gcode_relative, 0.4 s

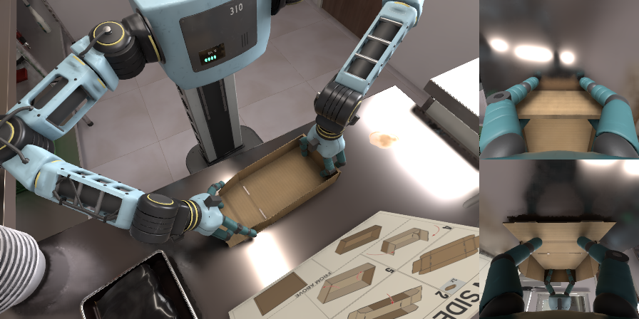R 432 -194 29, 0 59 -81, -100 0 -1, 50, tips 18 -32 131, 19 34 132, -19 72 128, -19 -74 127. L 432 82 17, 0 4 -100, 100 0 0, 59, tips 19 37 131, 19 -38 131, -19 -37 131, -19 38 131. Base. Camera 634 -245 617, -46 21 -86, 52 85 -7

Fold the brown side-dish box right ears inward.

T1 G91 G1 X0.0 Y0.0 Z0.0 A0.0 B0.0 C0.0 S52.1
T1 M100 (index) 0.0 -1.4 -1.0
T1 M100 (middle) 0.0 -20.1 5.3
T1 M100 (ring) 0.0 20.9 6.0
T2 G91 G1 X0.0 Y0.0 Z0.0 A0.0 B0.0 C0.0 S59.0
